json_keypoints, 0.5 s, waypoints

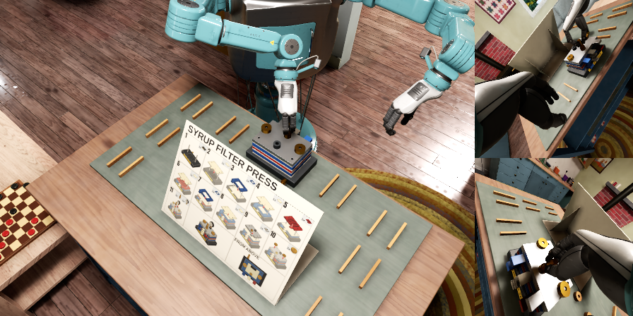R 533 -53 147, 6 3 -100, 97 -23 5, 5, tips 15 37 124, 24 56 124, 7 58 125. L 619 219 210, 0 0 -100, -41 91 0, 34, tips 15 -22 124, 21 -71 125, 4 -71 125. Base. Camera 1297 -248 1012, -61 3 -79, 10 99 -3
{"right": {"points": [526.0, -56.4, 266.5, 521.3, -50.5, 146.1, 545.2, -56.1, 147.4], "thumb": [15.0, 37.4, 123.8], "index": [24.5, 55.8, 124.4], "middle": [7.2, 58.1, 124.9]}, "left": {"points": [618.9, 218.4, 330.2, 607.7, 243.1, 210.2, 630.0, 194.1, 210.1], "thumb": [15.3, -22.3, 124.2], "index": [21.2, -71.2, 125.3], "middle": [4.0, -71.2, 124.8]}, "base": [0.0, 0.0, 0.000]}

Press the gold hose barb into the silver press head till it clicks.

{"right": {"points": [527.5, -56.0, 268.5, 523.6, -50.8, 148.2, 543.1, -55.3, 149.1], "thumb": [16.1, 52.0, 119.1], "index": [22.3, 50.5, 123.0], "middle": [5.9, 50.0, 121.4]}, "left": {"points": [620.4, 218.7, 329.6, 609.0, 243.4, 209.6, 631.4, 194.3, 209.5], "thumb": [15.4, -22.0, 124.2], "index": [21.2, -71.3, 125.2], "middle": [4.1, -70.7, 124.7]}}
